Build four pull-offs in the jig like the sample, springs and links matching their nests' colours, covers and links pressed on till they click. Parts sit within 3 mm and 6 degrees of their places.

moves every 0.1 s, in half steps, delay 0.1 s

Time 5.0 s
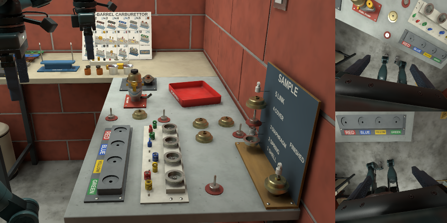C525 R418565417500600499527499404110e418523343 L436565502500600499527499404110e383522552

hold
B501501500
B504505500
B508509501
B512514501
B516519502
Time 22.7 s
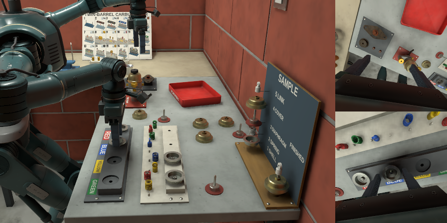C525 R463619456500600500504500400063e420560395 L469580584500600499530499405110e414537632

R556486472500508500500
R576494462500508500500
R588500457500510500500
R592500455500510500500
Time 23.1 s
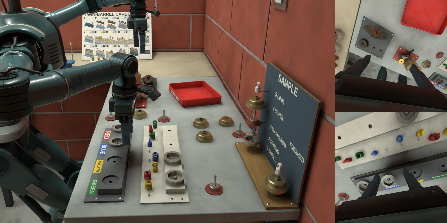C525 R475616450499600500499500400063e424560396 L469580583500600499530499405110e414537632

R592500455501510498500
R591500456500510497500
R583500460498510499500e540490520 Le501500498
R571500466498508499500
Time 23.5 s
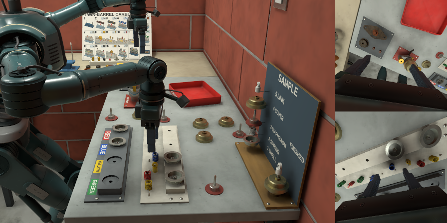C525 R494616440499600500491500400063e432559400 L469580583500600499530499405110e414537632

R551498476500506497500
R529502485
R513500492500502500500
hold
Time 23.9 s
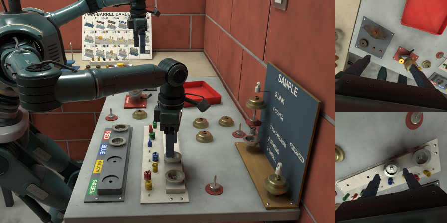C525 R503616435500600500487500401063e436558402 L469580583500600499530499405110e414537632

hold
hold
R500500500
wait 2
R500514500
R499528502
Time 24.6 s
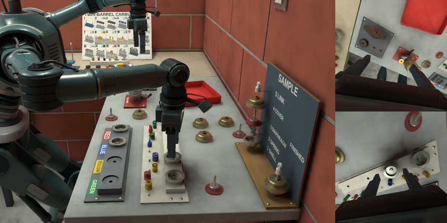C525 R503616435500600500487500401063e436558402 L469580583500600499530499405110e414537632

R497534500
R497528500500500500476
R498518499
hold
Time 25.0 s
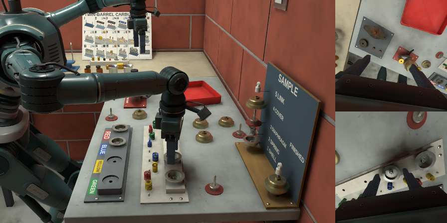C525 R503622435500600500487500401055e436559402 L469580583500600499530499405110e414537632

hold
hold
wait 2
R500486500
R500470500
